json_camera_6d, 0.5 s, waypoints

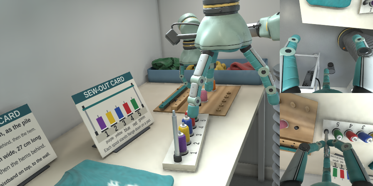R 216 -34 1220, 11 95 29, -66 29 -69, 7, tips 0 -11 145, 11 3 145, -9 7 146. L 155 7 551, 11 95 29, -12 -28 95, 142, tips 0 82 147, 71 -41 147, -71 -41 147. Camera 506, -11 -95 -29
{"right": {"position": [0.216, -0.034, 1.220], "rotation": [0.742, 0.111, -0.661, -0.661, 0.286, -0.694], "gripper": 0.007, "thumb": [0.000, -0.011, 0.145], "index": [0.011, 0.003, 0.145], "middle": [-0.009, 0.007, 0.146]}, "left": {"position": [0.155, 0.007, 0.551], "rotation": [-0.986, 0.146, -0.086, -0.125, -0.278, 0.953], "gripper": 0.142, "thumb": [0.000, 0.082, 0.147], "index": [0.071, -0.041, 0.147], "middle": [-0.071, -0.041, 0.147]}}

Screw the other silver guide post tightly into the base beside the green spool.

{"right": {"position": [0.212, -0.066, 1.212], "rotation": [0.737, 0.113, -0.666, -0.666, 0.286, -0.689], "gripper": 0.017, "thumb": [0.000, -0.017, 0.145], "index": [0.016, 0.006, 0.145], "middle": [-0.015, 0.011, 0.146]}, "left": {"position": [0.155, 0.007, 0.551], "rotation": [-0.985, 0.146, -0.088, -0.126, -0.278, 0.952], "gripper": 0.142, "thumb": [0.000, 0.082, 0.147], "index": [0.071, -0.041, 0.147], "middle": [-0.071, -0.041, 0.147]}}
